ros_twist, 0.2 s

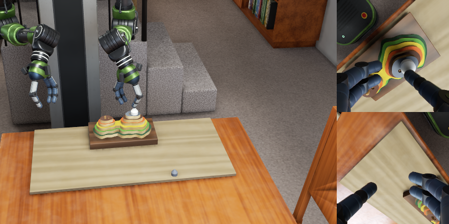R 419 -99 167, 28 10 -95, -79 59 -17, 47, tips 0 -32 145, 12 32 147, -12 32 147. L 435 201 154, 1 1 -100, 71 70 1, 33, tips 0 26 146, 12 -24 146, -12 -25 146. Camera 1977 28 1096, -83 17 -54, 18 98 4

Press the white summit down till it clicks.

right_twist: {linear: {x: 0.003, y: 0.000, z: -0.001}, angular: {x: 0.00, y: 0.00, z: 0.00}}
right_gripper: {position: 0.047}
right_thumb: {thumb_x: 0.000, thumb_y: 0.000, thumb_z: 0.000}
right_index: {index_x: 0.000, index_y: 0.000, index_z: 0.000}
right_middle: {middle_x: 0.000, middle_y: 0.000, middle_z: 0.000}
left_twist: {linear: {x: 0.002, y: 0.001, z: 0.016}, angular: {x: 0.00, y: 0.00, z: 0.00}}
left_gripper: {position: 0.034}
left_thumb: {thumb_x: 0.000, thumb_y: 0.000, thumb_z: 0.000}
left_index: {index_x: 0.000, index_y: 0.000, index_z: 0.000}
left_middle: {middle_x: 0.000, middle_y: 0.000, middle_z: 0.000}
